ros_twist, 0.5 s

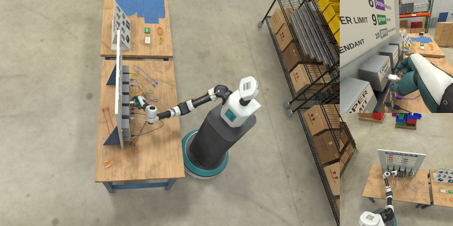R 562 -576 286, 44 -56 -70, -58 -77 26, 16, tips 14 25 124, 15 69 125, 6 43 71, -10 41 63, -22 40 56. Base. Camera 1080 215 1968, -37 -29 -88, -77 62 12

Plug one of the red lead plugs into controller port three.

twist: {linear: {x: -0.015, y: 0.018, z: 0.011}, angular: {x: 0.00, y: 0.00, z: 0.00}}
gripper: {position: 0.016}
thumb: {thumb_x: 0.000, thumb_y: 0.000, thumb_z: 0.000}
index: {index_x: 0.000, index_y: 0.000, index_z: 0.000}
middle: {middle_x: 0.001, middle_y: 0.000, middle_z: 0.001}
ring: {ring_x: 0.000, ring_y: 0.000, ring_z: 0.006}
little: {little_x: 0.003, little_y: -0.001, little_z: 0.007}
cmd_vel: {linear: {x: 0.000, y: 0.000}, angular: {z: 0.000}}
